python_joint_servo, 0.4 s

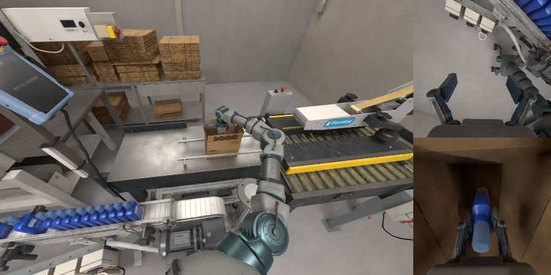R joints 108 64 -113 70 100 -84 -54, 520 -537 142, -1 0 -100, 85 -53 -1, 33. L joints -1 115 21 108 119 -97 25, 364 429 344, 0 0 -100, 0 -100 0, 96. Torso joints 352. Base. Head -39 46. Camera 75 -52 833, 54 -44 -72, -63 -77 0
right.servo_j([1.889, 1.118, -1.975, 1.222, 1.738, -1.472, -0.944])
right.gripper.move(0.033)
left.servo_j([-0.012, 2.006, 0.366, 1.883, 2.081, -1.700, 0.441])
left.gripper.move(0.096)
torso.move(0.352)
base.move(0.000, 0.000, 0.000)
head.move(-0.687, 0.801)

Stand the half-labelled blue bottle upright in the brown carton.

right.servo_j([1.830, 1.121, -1.971, 1.224, 1.731, -1.414, -0.943])
right.gripper.move(0.000)
head.move(-0.685, 0.801)
